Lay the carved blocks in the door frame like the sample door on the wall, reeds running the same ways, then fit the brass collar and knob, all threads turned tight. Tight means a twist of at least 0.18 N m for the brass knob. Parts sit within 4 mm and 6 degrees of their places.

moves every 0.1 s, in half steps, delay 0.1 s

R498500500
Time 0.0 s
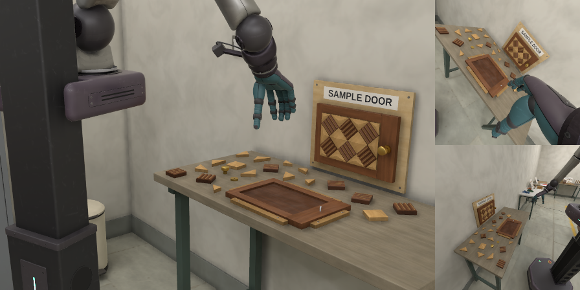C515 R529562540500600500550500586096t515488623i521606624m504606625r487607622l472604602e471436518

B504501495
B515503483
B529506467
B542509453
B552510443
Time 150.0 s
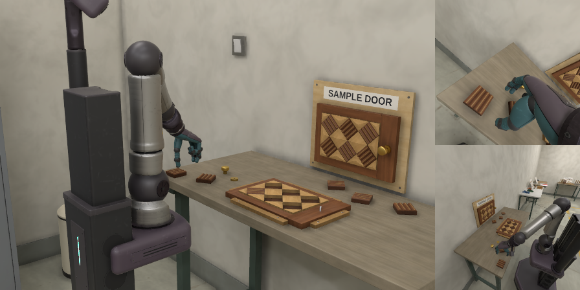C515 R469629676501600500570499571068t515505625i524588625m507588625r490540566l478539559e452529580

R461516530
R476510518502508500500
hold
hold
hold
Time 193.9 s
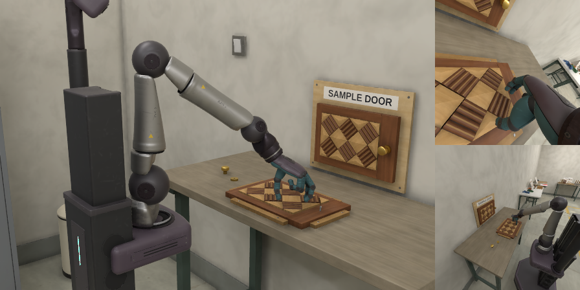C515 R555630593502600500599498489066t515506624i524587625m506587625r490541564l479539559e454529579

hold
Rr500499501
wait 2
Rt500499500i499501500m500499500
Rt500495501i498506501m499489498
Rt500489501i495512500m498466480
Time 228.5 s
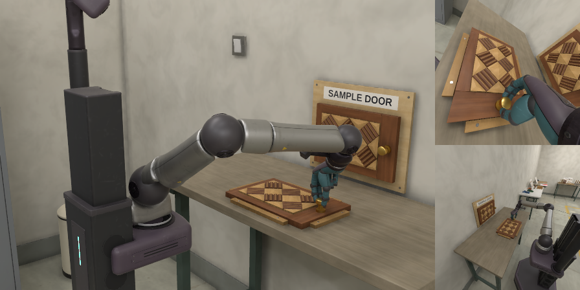C515 R574631585500600499493501600022t514528624i524565625m506565625r490540560l479540555e499566526

R498498500502642498500t503509498i500497500m500496499r500501497l500501498
R496498500502640498500t502507498i500498500m500497499l500501498
R496500500502630498500t502506499
R496500500500616498500t502505499i500499499m500498499r499502500
R498500500500606498500t503504499r499501501l500500501
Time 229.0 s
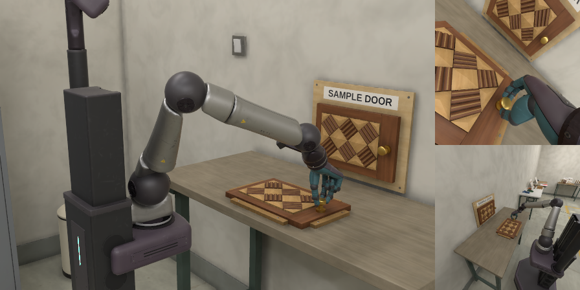C515 R574631585499600499577502564023t514527624i524565625m506565625r490541557l479541552e479543542

R498498500500596496500r500500502l500500502
R498496500500588496500t503507499i499497500m500496500
R496496500500584496500t503512497i499495499m500494498r500501500l501500500
R498496500500584498500t503515497i499493499m500492498r500501498l500501499
R498496500500588498500t503513497m500493498l500501498e504496566
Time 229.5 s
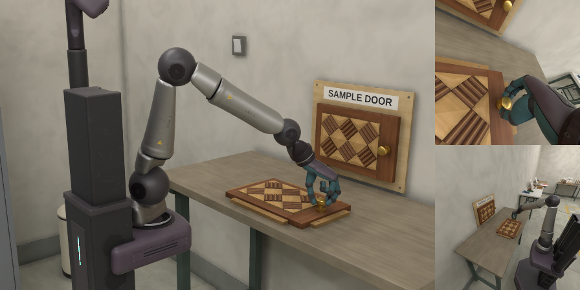C515 R574631585499600500600501503023t515528624i524566625m506566625r490542559l478541553e473533570

R498496500500594498500t503511498i499494499m500494498
R500496500498606496500t502508498i499495499m500495498r500501499
R500496500498620496500t502505499i499496499m500496499
R500496500496632498500t501503499i499497499m500497499
R500496500496638498500t501502499i499498499r500499502l501499501
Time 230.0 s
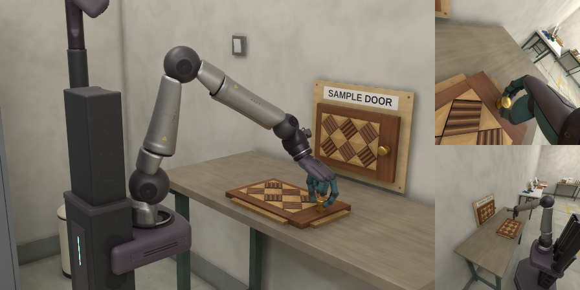C515 R574631585499600501580501440023t516528624i524566626m506566625r490543556l478542551e476533582

R500498500496640498500t500502499m500498499r500498503l501499503e597548551
R498498500498640500500i500499500r500498504
R498498500498642500500t501507499i500498500m500497499l500499502
R498498500498642500500t502512497i500496499m500495498r500501499l500500499
R498498502498630502500t503513497r500501498
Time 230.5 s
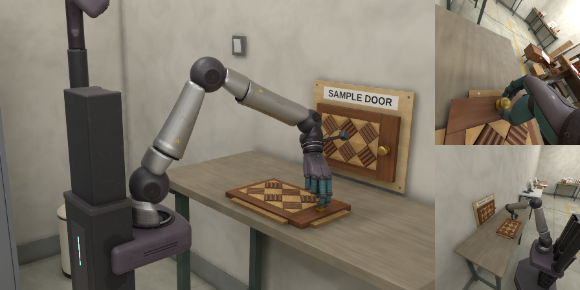C515 R574631585501600501497501400024t515526624i524566625m506565625r490541560l479541554e494542591

R498498500498612502500i499496499r500501497l500501498
R498498500500582502500t503510498l500501498
Rr499501498
R498498498500522500500t502509498m499496499
Rt502508498
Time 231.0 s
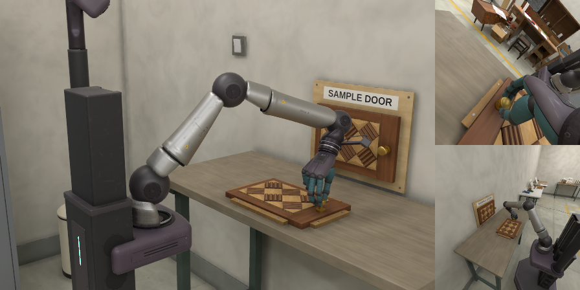C515 R574631585500600500433500426023t515527624i523565625m507565625r490542557l478541552e507552595

Ri500497499
Rt502507498m500497499
Rt502507499
Rr500500501l501500501
Rt502508498
R500498498
Rt501507499
hold
Rt501508498
Rt502508498r500500499
Rt502507499i499498500m500498500
Rt502506499r500499500
Rt501504500i500499500m500499500r500500501
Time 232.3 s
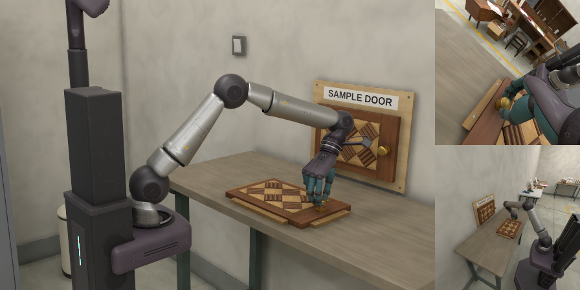C515 R574631585500600500431500428023t515527624i523566625m506565626r490542557l479542552e508553595

Rt500501500r500500501
Rt500499500i500501500m500501500r500501500
Rt500497500i500503500m500503500r500500499
Rt500496500i500505500m500505500
hold
Rm500504500r500500502l500499502
Rr500498503l500498503
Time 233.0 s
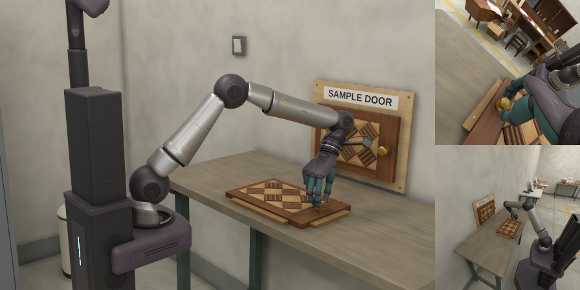C515 R574631585500600500431500428033t515522625i524570625m506570626r490542557l479542552e508553594

Ri500501500r500497504l500499502
Rr500498504l500500502
R498500498500496500500r500499503l500500502
R498500498500472500500e487488493
R498498500500444500500r500500502l500500502
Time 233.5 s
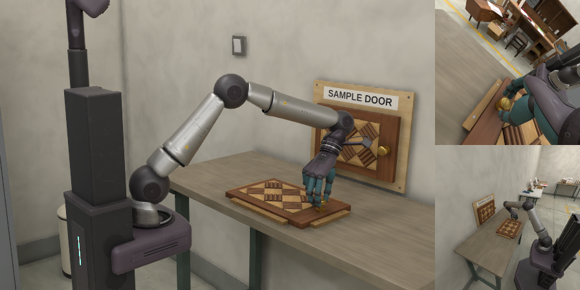C515 R574631585500600500432500427035t515522625i524571625m506572626r490540563l478540556e508553594

R498498500500410500500r500500502
R498498500500386500500l500500502
R498498500500370500500r500500502
R498498500500362500500r500501501l501500501
R498498500500360500500l501500501e403440453
